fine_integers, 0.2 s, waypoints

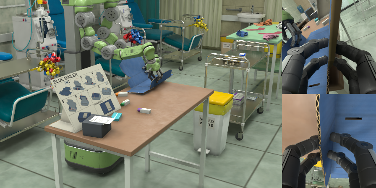R 610 -113 62, 12 34 -93, -99 -1 -13, 0, tips 19 -6 144, 18 8 145, -18 2 144, -18 -12 144. L 421 69 66, 7 -99 -13, -85 1 -53, 0, tips 18 6 146, 18 -6 145, -18 -7 145, -18 6 145. Base. Camera 1569 -2400 794, -41 86 -32, 90 43 0
61027,-11301,6246,-20060,19492,2224,0,1876,-623,14378,1842,765,14456,-1842,228,14412,-1842,-1165,14357,42096,6924,6602,10195,-17175,15629,0,1846,622,14580,1842,-599,14526,-1842,-673,14532,-1842,559,14534,0,0,0

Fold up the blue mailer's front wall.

59795,-11210,5176,-19755,18844,1169,0,1867,1184,13374,1842,-2285,12318,-1842,-2893,12045,-1842,1794,12687,42548,6817,6800,10716,-16717,15159,0,1842,-1941,13005,1842,2745,12213,-1842,2866,12032,-1842,-2830,12141,-10,0,2
